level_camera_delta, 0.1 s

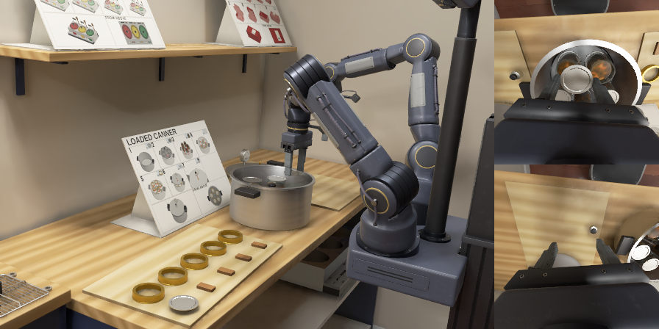R 312 381 1938, 0 100 0, -33 0 -94, 76. L 178 445 1675, 0 100 -1, -60 0 -80, 63. Base. Camera 613, 2 25 97, 100 -7 0

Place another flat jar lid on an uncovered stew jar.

R500500500 L507501517500500500489 B500500500
